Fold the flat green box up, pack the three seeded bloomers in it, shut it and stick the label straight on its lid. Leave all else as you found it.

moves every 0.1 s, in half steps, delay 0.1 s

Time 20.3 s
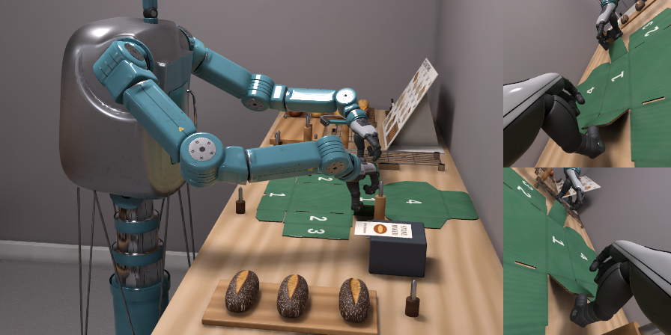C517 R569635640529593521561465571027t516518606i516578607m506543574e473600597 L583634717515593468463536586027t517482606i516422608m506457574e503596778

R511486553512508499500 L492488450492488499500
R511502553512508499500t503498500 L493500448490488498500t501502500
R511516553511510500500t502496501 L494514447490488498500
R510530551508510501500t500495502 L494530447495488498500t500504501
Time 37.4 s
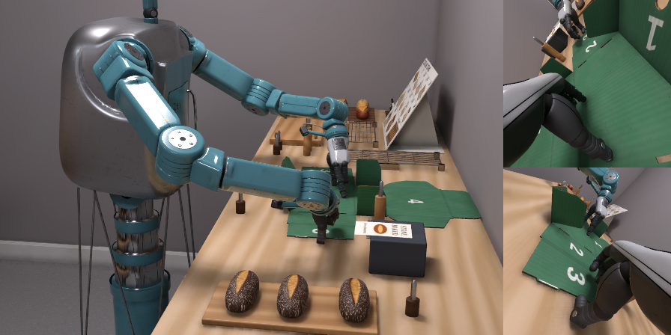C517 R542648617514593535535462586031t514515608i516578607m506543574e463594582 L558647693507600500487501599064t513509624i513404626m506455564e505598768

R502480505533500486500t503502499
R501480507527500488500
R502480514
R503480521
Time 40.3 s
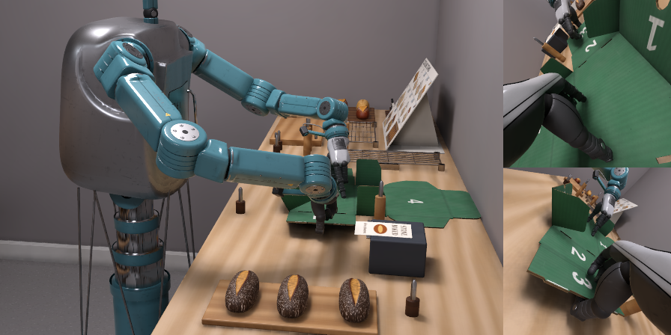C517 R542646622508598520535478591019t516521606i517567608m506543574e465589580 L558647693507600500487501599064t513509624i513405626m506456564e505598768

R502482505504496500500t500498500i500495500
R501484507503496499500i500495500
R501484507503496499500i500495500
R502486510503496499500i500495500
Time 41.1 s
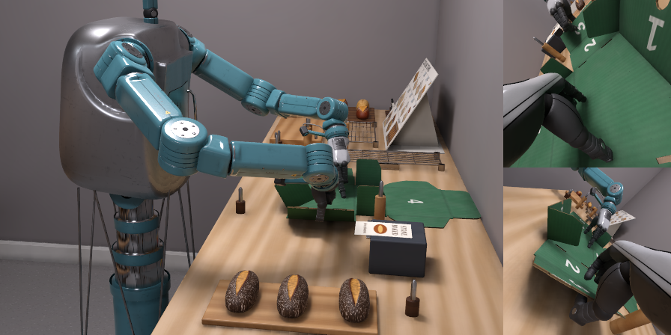C517 R542639626508596525528473592017t516518606i519555608m506543574e466588581 L558647693507600500487501599064t513509624i513405626m506456564e505598768

R504498506500500500500t501504500i501498498m500500499
R502488505497500501500t501509498i502494495m500500497
R501474507492498503500t501514496i502490492m500500497
R503460517487498505500t501513496i502490493m500500497
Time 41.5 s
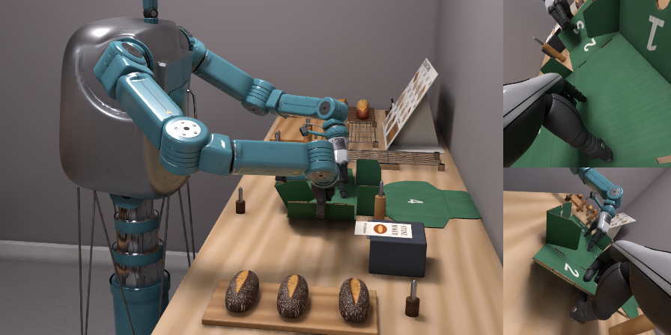C517 R541636627507597525527474593008t516523606i520549605m506543572e466587580 L558647693507600500487501599064t513509624i513405626m506456564e505598768

R505452527482498505500t501511497i501490496m500500497
R508452535480498506500t502513496i502489496m500500497
R510454540480498506500t502513494i502488493m500500497e533464510
R511460544482498505500t502513492i503487490m500500497e537462515
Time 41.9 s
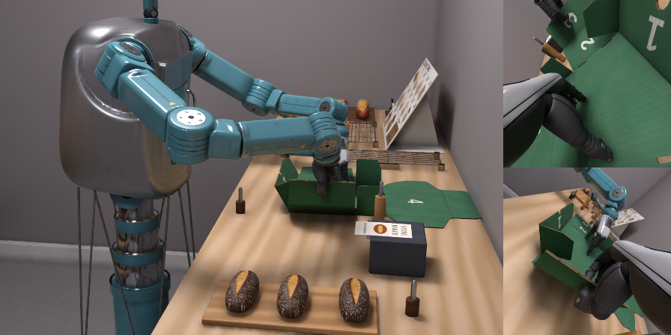C517 R542626633503599512526488596000t517532607i520547606m506543569e472580581 L558647693507600500487501599064t513509624i513405626m506455564e505598768

R511466549482498505500i503486488m500500497
R513472554480496504500m500500497
R512478556480496504500
R511486549485498504500
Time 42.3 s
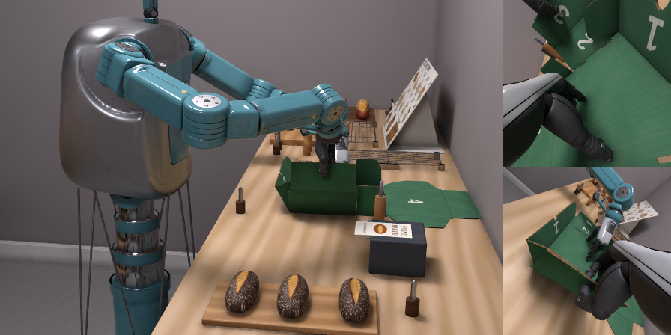C517 R543620644500600498524502597000t517533608i520547606m506544567e480574587 L558647693507600500487501599064t513509624i513405626m506455564e505598768

R509492537489500504500m500500497
hold
R504498506
hold
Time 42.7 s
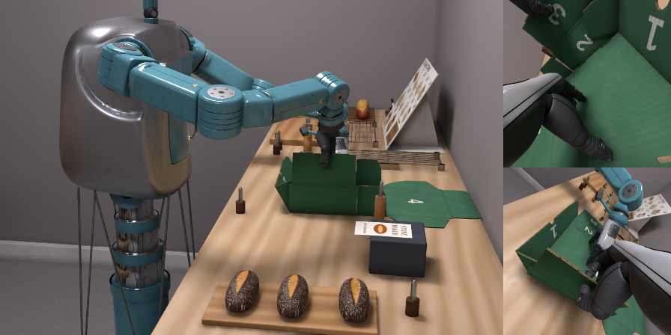C517 R544619650498600491523509597000t517533608i520547606m506546565e484573591 L558647693507600500487501599064t513509624i513405626m506455564e505598768

hold
R504500500t502510494i503488491m500499498
Rt502502503i499499507m500497509
Rt500484515i497526520m499503534
R503504499t496470516i499546519m497536556
Rt498464510i502549509m494562547
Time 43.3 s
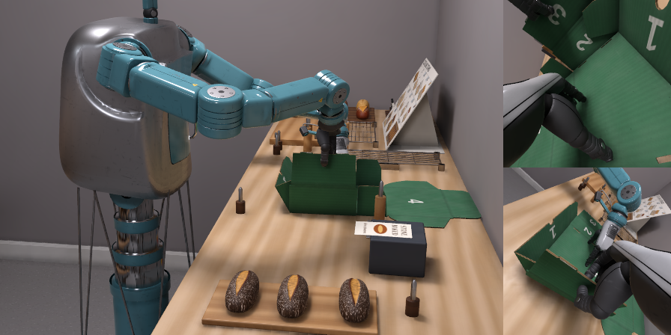C517 R544618650498600492523509597013t517524618i517560623m507544589e484573591 L558647693507600500487501599064t513509624i513404626m506455564e505598768

Rt497475502i504531499m499555523
Rt502486499i503514498
Rt501490498i501509498m502510500
Rt502491497m501504500
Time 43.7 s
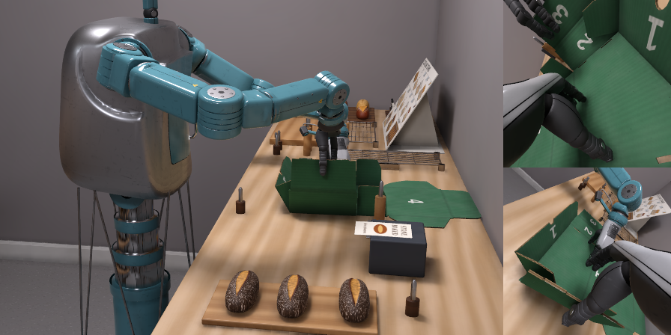C517 R544618650498600492524509597096t515491624i521602625m503603625e484573591 L558647693507600500487501599064t513509624i513404626m506455564e505598768

hold
R504500500t501500500i500498501m500499500 Lt502487502i502505501
R504474502t500509503i500496501m500495500 L495516506t502477503i502514502
R504442502 L495496506t502467502i503525502
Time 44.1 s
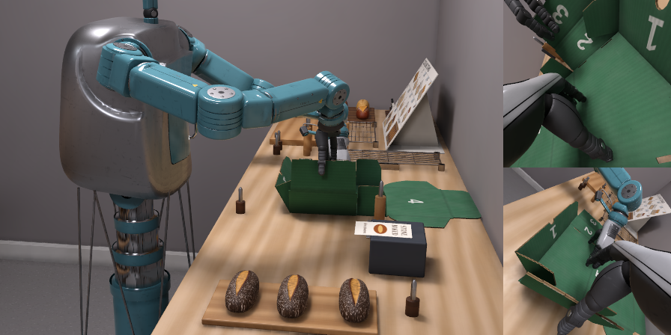C517 R544618650498600492524509597096t516485622i521603625m504605625e484572591 L558647693507600500487501599063t513508624i513405626m506456564e505598768

R507446508503504499500t499505502i500499500m501500500 L495476506t503466501i503526501
R512472517510508498500t500510502i500495501m500498500 L498460505497498501500i502516499m500500499
R517496525512510497500t500515503i500490502m500496500 L498446505495496502500t501488498i501507497
R520508529510512498500t500499500i500501500m500499500 L493446510494494504500
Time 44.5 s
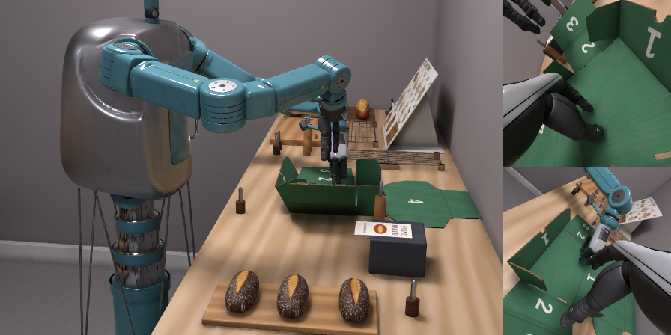C517 R546609652499600496527504596088t515496625i521598626m504602625e485570592 L557640694505600500486501599013t516474625i516436628m506455564e506596771

R520518533505514498500m500500499 L492448514492492503500t500525498i499465497m500501511
R518524537503512499500m500501500 L490452517490490502500t499521493i498469499e496488538
R517526536501512498500t500497499 L485456519490488502500t500510484i499484494
R513522530500510500500 L486466516493490501500t500497484i500504490
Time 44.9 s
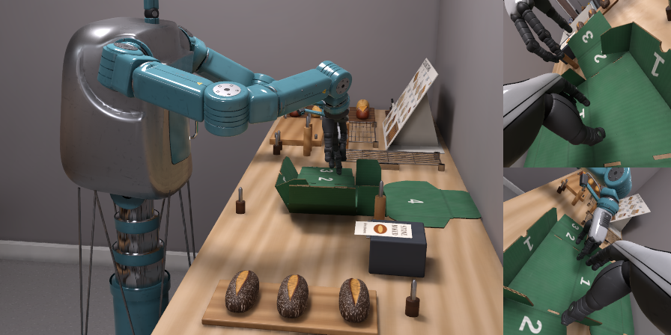C517 R550613660499600500536500593092t515494625i521600626m504601625e488573596 L555629697504600494480507598040t516488621i515409626m506457573e505594779

R507512514500504500500 Lt499499491i500510485
L499498502t499498497i500509493
L500502500499500502500t500490497i501510502m500500497
Lt500499498i500500496m499500500
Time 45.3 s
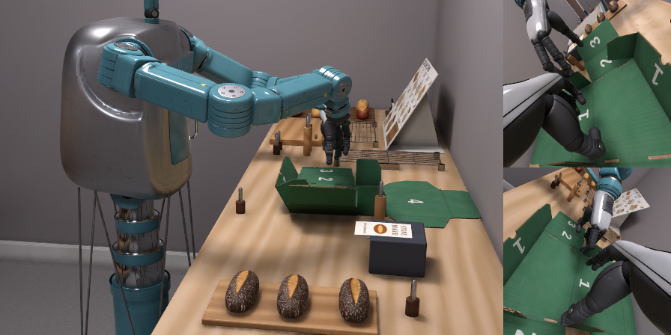C517 R552615663500600500539500592092t515493624i521600626m504601625e488573597 L554626699504600492477509597030t515484608i515421614m506456574e504593780

Lt500499500i500501496m499500500
R501504503 L496496505498496499500t500505500i499495496m500500501
R502518510500502500500 L485488518495486498500i500498498
R503532517500506500500 L475482530491478496500i500500496
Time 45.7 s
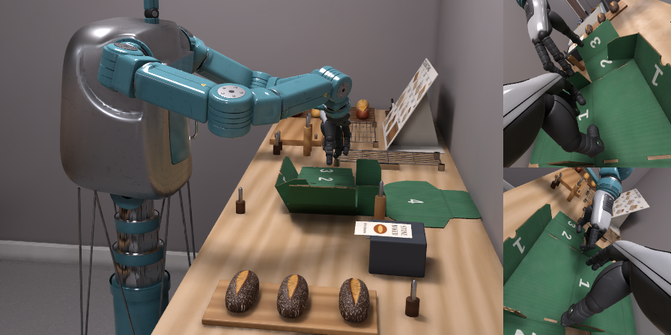C517 R552615663500600500539500592092t515493624i521600626m504601625e488574598 L553625699504599491474510596029t516483607i515421611m506457574e502594784

R503544517 L472484533491474496500
R505548513501504498500 L473490531491474496500
R507552510 L471494531492474494500
R505550509500502500500 L471496531492474494500
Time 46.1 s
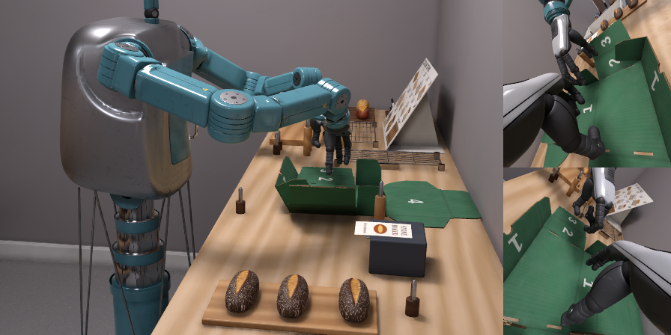C517 R553625666500600500542500591092t515493624i521600626m504601625e488579601 L547622706510598485457518588030t516484607i516422607m506457574e494596795

R502552510498502499500 L471498531492476494500
R501552507499500497500 L471500531492476494500
R500552504498498495500 L471500531493476497500
R501552503498496495500 L471502531493474497500
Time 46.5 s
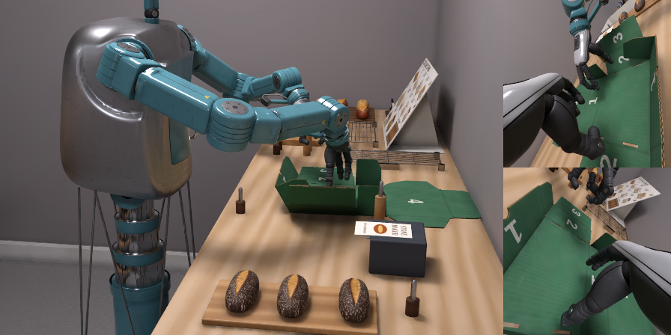C517 R553636668501600499542500591092t515493624i521600626m504601625e488584603 L541622713518597482442525578030t516484607i516422607m506457574e485598803

R500552504498496495500 L469506530492474494500
R498548504498498495500e497516507 L469508530492474494500
R498538499 L469510530492476494500
R498528499 L468512527494476495500
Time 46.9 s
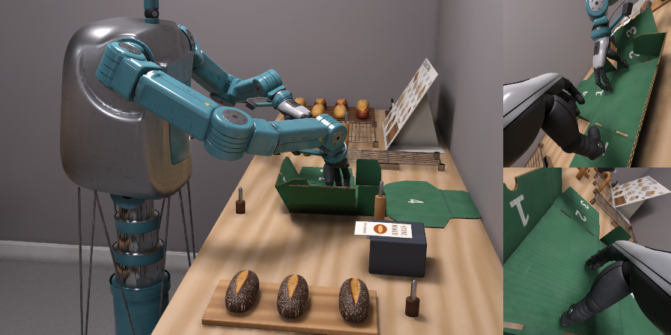C517 R553646669505600498541500591092t515493624i521600626m504601625e487588605 L535623719525595480430532563030t516484607i516422607m506457574e473600809

R499526497 L471514526494476495500
R499528497t500501500i500500499 L477512521493480497500
Ri501500499 L490508513496490498500
Rt500503501
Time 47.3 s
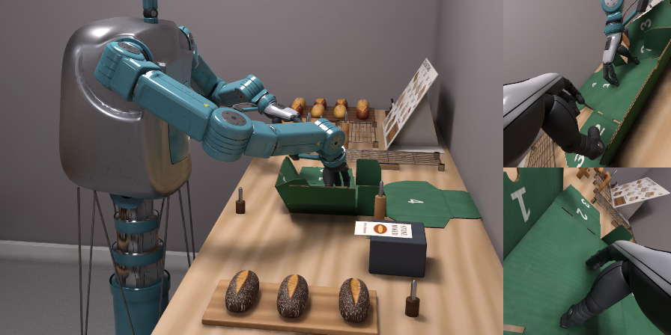C517 R554647669506600499541498591093t515491624i521600626m505598624e487588605 L528625724531593479422538550030t516484607i516422607m506457574e464602812

Rt500504501m499503501
hold
Rt500505501i500501500m499504502 L503502499
Rm499504502
Rt500506501m499505502 L505502498
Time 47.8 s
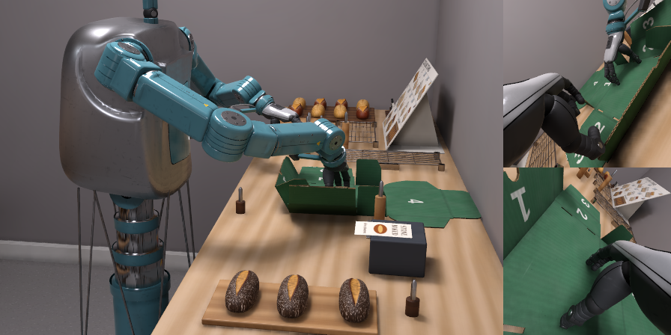C517 R554647669507600499541498591094t515491624i521601625m505599625e487588605 L528625724532593480422538550030t516484607i516422607m506457574e464602812

hold
Rt500506501i500499500m498505501
Rt500507502
Rm498506501
hold
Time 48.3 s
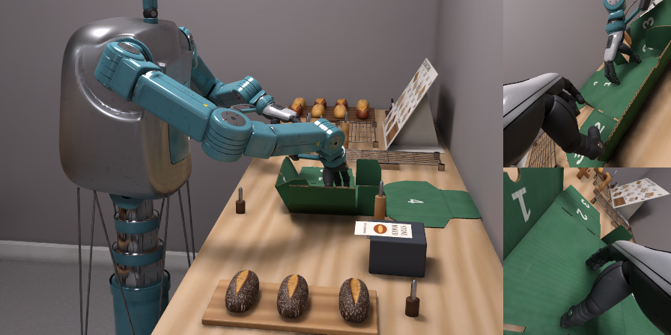C517 R554646669507600499540498591093t515492624i521600625m504599625e487588605 L529625724532593480422538550030t516484607i516422607m506457574e464602812

Rt500507502 L497516501
Rt500507502m498506501 L490534502
L486546502500498500500
Rt500507501m498507501 L486548502
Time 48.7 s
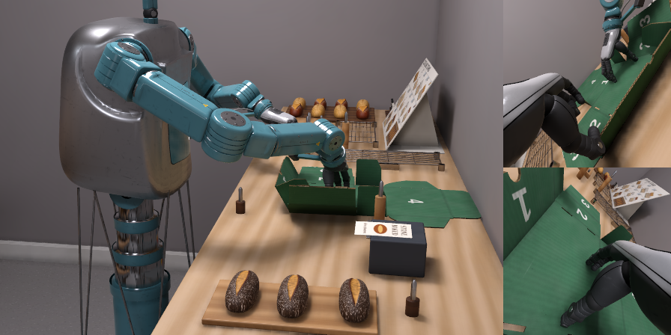C517 R554646669507600500540498591092t515493625i521600625m504599625e486588605 L526630724532593480422538550030t516484607i516422607m506456574e460604812

Rt500507501 L509536500500506500500
L542518499502516501500
L555506494501526503500
Rm498507500 L549500485499534502500
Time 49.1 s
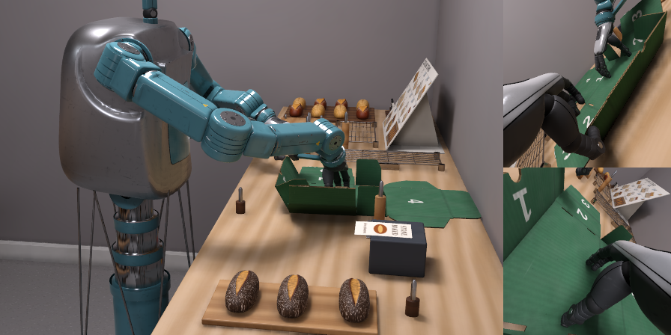C517 R554646669507600499540498591092t515493624i521600625m504600626e486588605 L532635724529593477428537558030t516484607i516422607m506457574e464601812

L539500478500538500500
Rt500507501 L531500470500540500500
Rm500506500 L525500463499540502500t500499500
R497528497498498504500m501506500 L523500460497540501500
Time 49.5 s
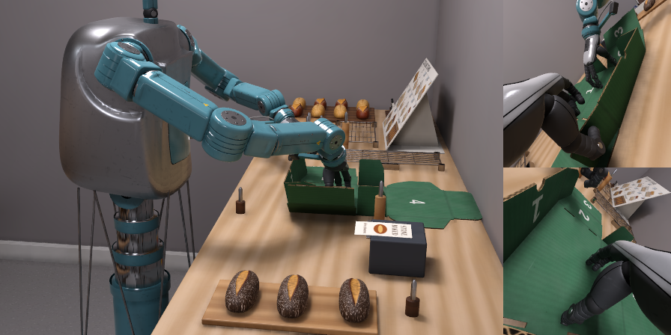C517 R554646669506600499541499591091t516494624i521600625m502601625e487588605 L538635718521593470447537576030t516485607i516422607m506457574e478593812

L515500458498540499500
L507500455500538500500
Rt498505501m501505500 L501504450499540502500
Rm502505500 L495510447499540502500
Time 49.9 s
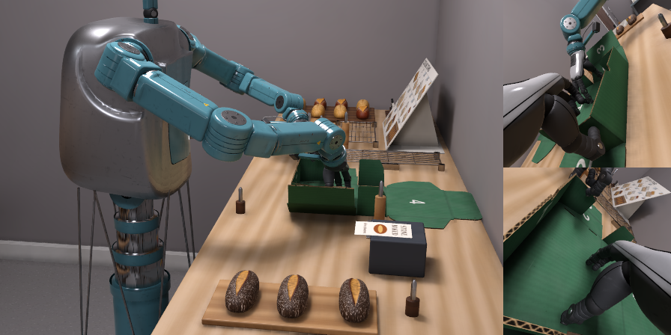C517 R554646669506600498541499591091t516494624i521600625m503601625e487588605 L539635710512593465471537588031t515485608i516422607m506457574e489589806

L490516445499540502500t501498499
L487522452499540502500
Rt497505501m502505501 L482524461500540500500t501499499
Rm502504501 L476528465500538500500
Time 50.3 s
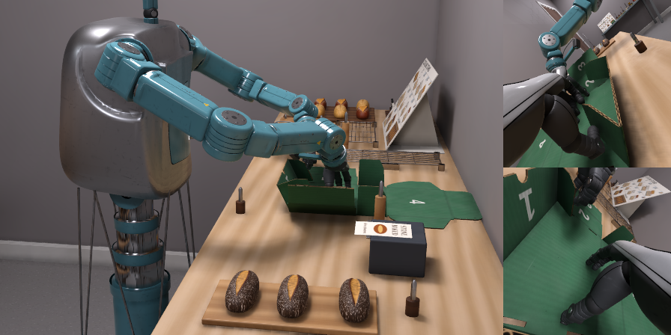C517 R554646669506600498541499591091t516494624i521600625m504601625e487588605 L536639699501593463498537593029t516483607i516422607m506457574e495595795

Rt497504501 L475524473500526500500
L473522481
Rt496504501 L482514492500502500500t501501500
L493506497
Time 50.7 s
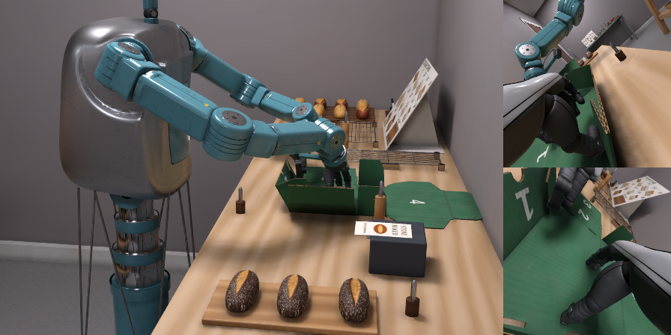C517 R554646669506600499541499591091t516494625i521600625m504601625e487588605 L530643695497593463509537592028t516483606i516422607m506457574e495598791

Lt501502500
Rt496503500
Rm502504500 L503504499
Lt501502500
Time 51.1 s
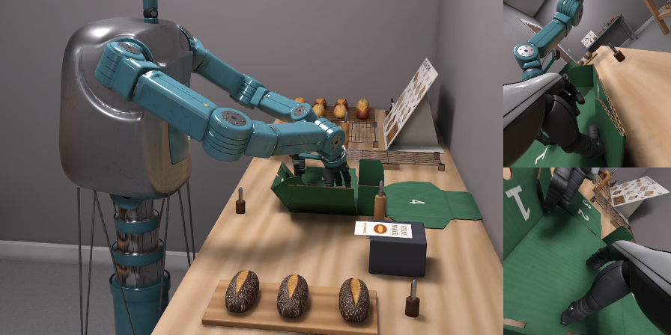C517 R554646669506600499541499591091t516494625i521600625m504601625e487588605 L530643695497593463509537592029t516483607i516422607m506457574e495598791

Rt496503500 Lt501500500i500501500
Rm502503501 L507494510502498501500t501495500i501505500
Rt495503500 L514482522505496498500
L525468536509496495500i500505500e507464527
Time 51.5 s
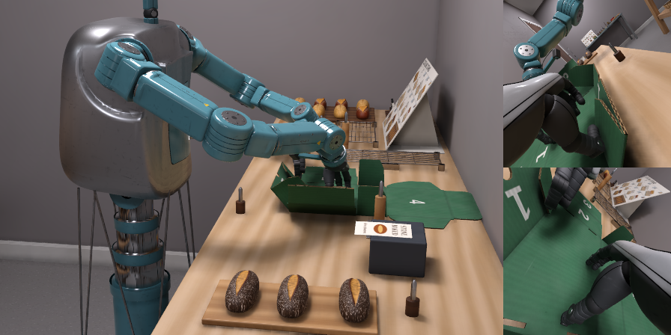C517 R554646669506600499541499591092t516493624i521600625m504601625e487588605 L531641697498593464508536593024t516480607i517426607m506457574e495596793

Rm502502501 L533462548513494495500t500497500i500504500
L541460549515492496500
L552462546513492495500
L562464528513492495500t500499500i500501500
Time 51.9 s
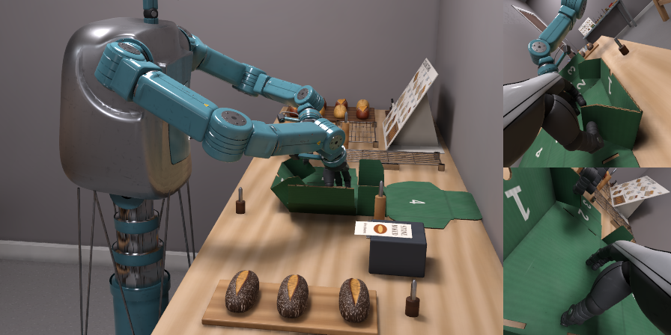C517 R554646669506600499542498591092t515493624i521600625m504601625e487588605 L539633707503596474504526596019t516477607i517430607m506457574e497588798

L570466510515492496500t500500499i500502500
L575468499515494496500t500501500i500501500
Rm502502501 L577468495514494493500t501500500i500501500
L584478494516492490500t501499500i500499500
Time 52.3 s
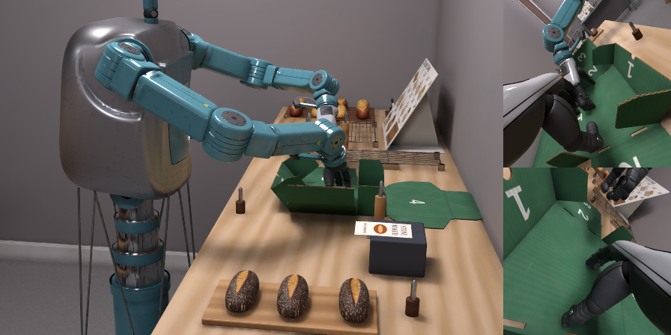C517 R554646669507600499541498591092t514493624i521600625m504601625e487588605 L554625709508598484500516599018t517477606i517431607m506457574e505582791

L596494497521490483500e537468447
Rm501501501 L602504498524488480500t500499500
R495528498t498503501 L604506499525488478500
Rt499503501 L572506500518492484500
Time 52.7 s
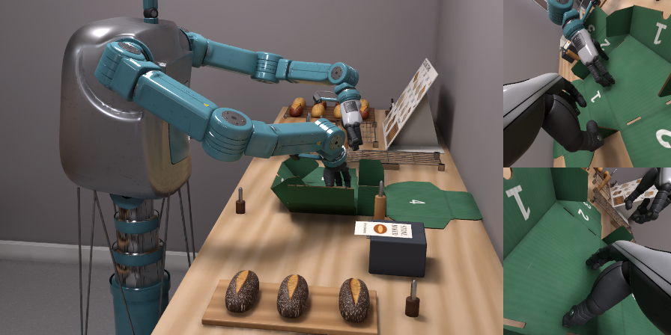C517 R554646669507600499541498591092t512493624i521600625m504601625e487588605 L576624710521598502493500600017t517476606i517430608m506457574e512576778

Rt500503501 L533504500
hold
Rt501503501
hold
Rt502503501
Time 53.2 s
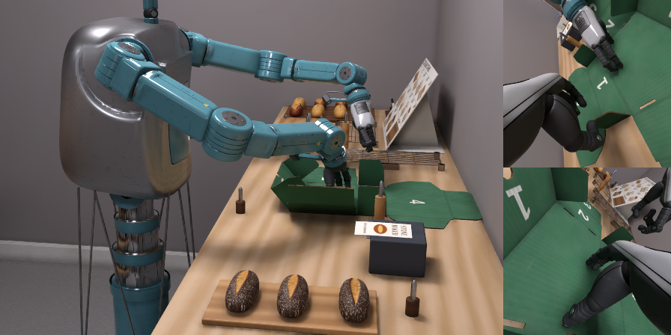C517 R554646669507600499541498591092t513494625i521600625m504601625e487588605 L579625710524597505492496600017t517476606i517430608m506457574e514575775

hold
Rt503503501m501501501 L504504502
Rt503503500
L503504499
Rt504503500
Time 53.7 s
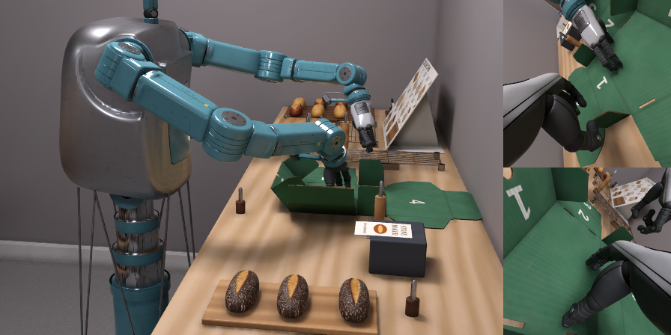C517 R554646669507600499541498591092t513493624i521600625m504601625e487588605 L580625710524597505492497600017t517476606i517430608m506457574e513576775

hold
Rt504504501 L504504500
Rt505504501 L509512500
L514520498501502503500
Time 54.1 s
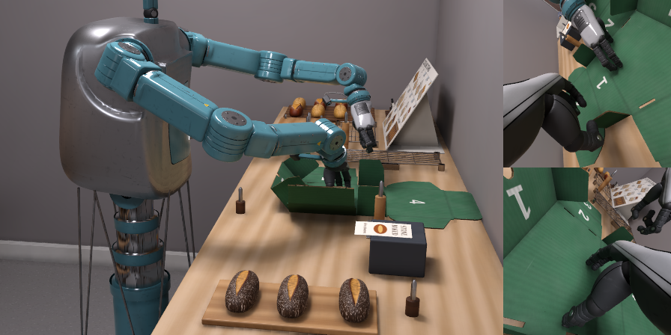C517 R554646669507600499540498591093t513493624i521600625m504601625e487588605 L580626710524597505492497600017t517476606i517430608m506457574e514576774

L517528497
Rt505504502 L520532494
L523534497501502503500
Rt506505502m500500501 L524534496
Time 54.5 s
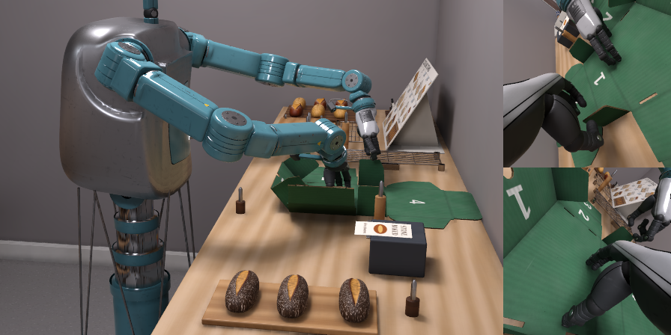C517 R554646669507600499540498592092t514493624i521600625m505601625e487588605 L584632709522597506493496600017t517476606i517430608m506457574e515578767

L522536495501502503500
L521534497
Rt506504501 L517526497502500501500
Rt507504501 L512522499502500501500
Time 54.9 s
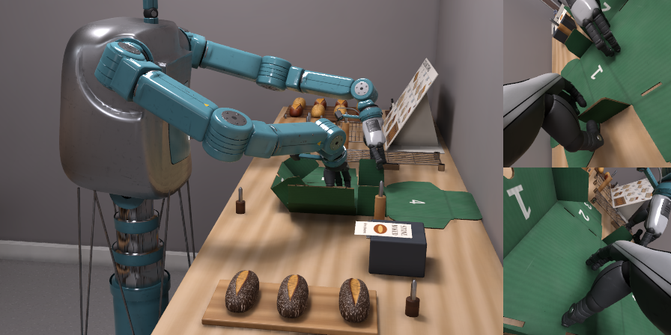C517 R554646669507600499540498592092t514493625i521600625m504601625e487588605 L587638708521598506494495600017t517476606i517430608m506457574e515578756

hold
L504504500
hold
hold
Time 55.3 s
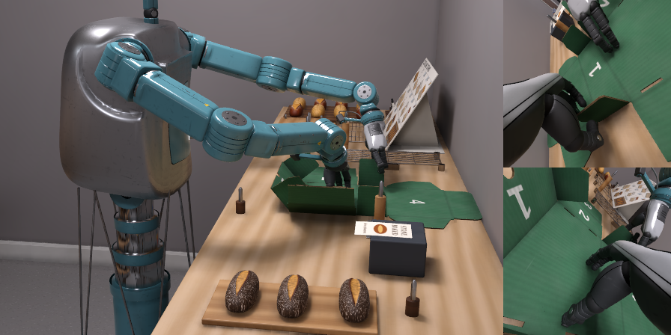C517 R554646669507600499540498592092t514493624i521600625m504601625e487588605 L588639708521598506495495600017t517476606i517430608m506457574e515578754

Rt507504501
hold
Rt508504501 L504500502
hold
Rt508505501
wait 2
Rm499499500 Lt500496500i500504500
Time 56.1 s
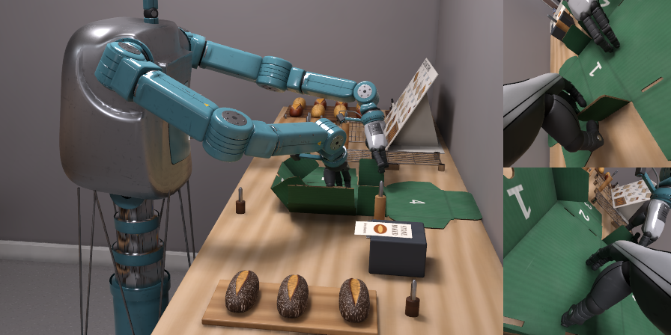C517 R554646669507600499540498592092t515493624i521600625m504601625e487588606 L588639708521598506494495600017t517476606i517430608m506456574e516578754

Lt500495500i500505500
R495528498
Rm500499501 Li500505500
Rm500499502 Li500505500
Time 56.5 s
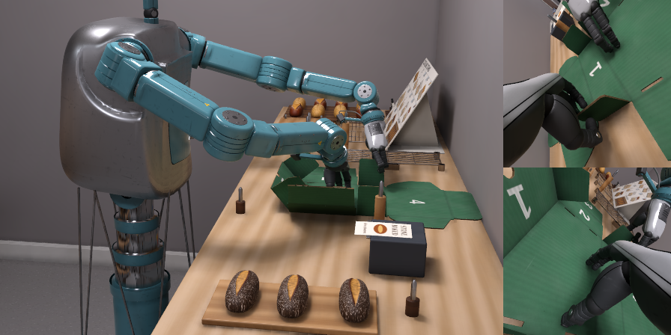C517 R554647669507600498539499592093t515493624i521600625m504601624e487588606 L588639708521598506494495600010t517471606i518435608m506457574e516578754

Lt500498500i500505500
Rt508506502i499501501 Lt500497500i500505500
Lt501497500i501505500
Lt501497500i501505500
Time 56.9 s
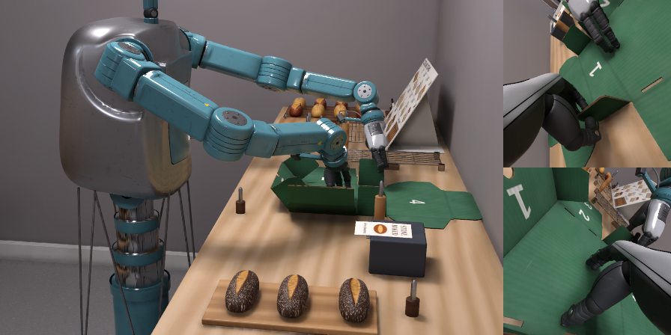C517 R555646669507600499539498592093t515493624i521602626m505600625e487588606 L588639708521598506494495600004t517468607i518442608m506457574e516578754

Ri500499500 Lt500497500i500505500
Rt503503501 Lt500496500i501505500
Rt501504501i500501500m499498501 Lt500501499i500501499
Rt500508501i501500500m500497500 Lt501497497i501503497m500500499
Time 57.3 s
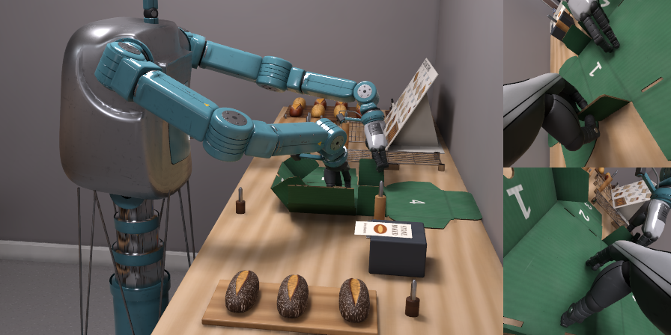C517 R555646669507600499540498592092t515492624i521599626m504600625e487588606 L588639709521598506494495600000t518466607i519447608m506456574e516578754

Rt501513503i500497501m500496501 Lt501491495i501507495m500500497
Rm500496501 Lt501486492i502512492
Rt501512502 Li502510494m500500497
Rt501512502 Lt501488493i502509494m500500497
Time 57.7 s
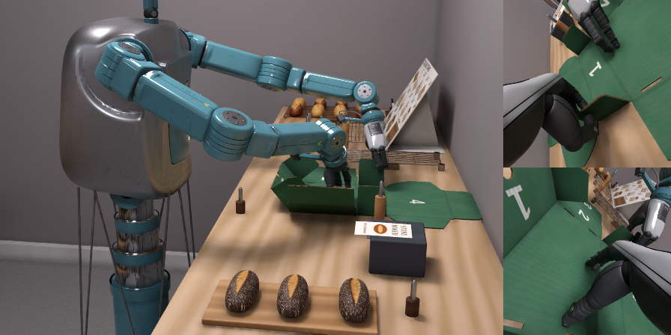C517 R554647669507600499540498592091t514494625i520599626m504600625e487588606 L588639708521598506495495600000t518464605i520449606m506456572e516578754

R495532496493500506500t502514502i500496501 L502502501i502510494m500500497
R495534496493500506500t502513502 Lm500500497
R494536495493500506500t502511502i500497501 Lm500500497
R494536493t501508501i500499500m500497501 Lt502487493m500500497
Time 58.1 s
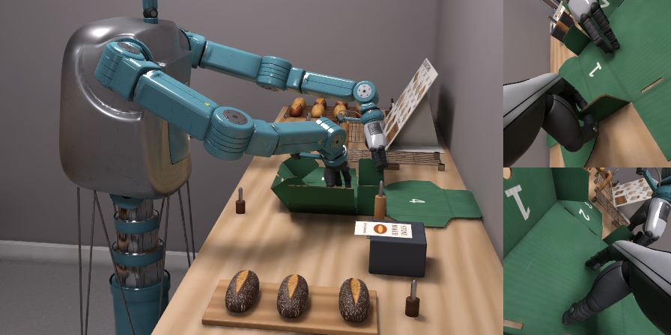C517 R554646669506600497540500592088t514496625i520598627m504600624e487588606 L588639708521598506495495600000t518464606i519449606m506455569e516578754

Rt501506501m500498501
R494536493t501505501i501501500
Rt501504501m500499501 Lm500500497
Rt501503500i501503499 L502502501
Rt501502500m500500501 L496496500500502500500
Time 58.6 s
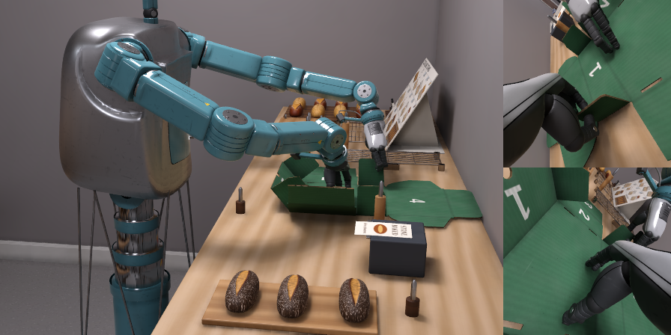C517 R555646669506600498540500592088t514496625i521598626m504599624e488588606 L588639708521598506495495600000t518465606i519449606m506454567e515578754

Rt501501500 L487490500503504499500
L479486503503504497500m500500498
Rt501501500 L472484505503506497500t502484491i503513492
Rt501500500i500503499 L466486507503506497500m500501498e493496558
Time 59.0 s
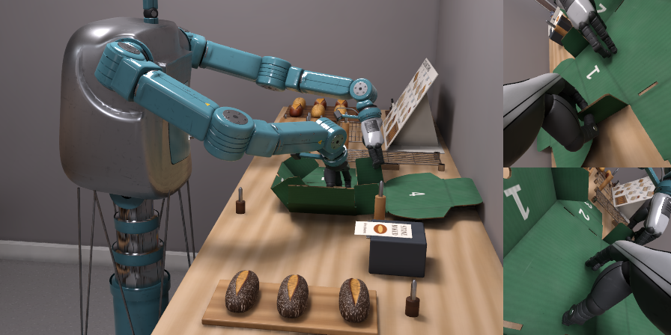C517 R555646670506600498540500592089t514495624i521598627m505599624e488588606 L585636709523597507498493600000t518464606i519449606m506454565e515579764

Ri500504499m499501501 L464486506503506497500e492494556
L463490505503506499500e490496550
L461496504503506499500
L460502506503506497500
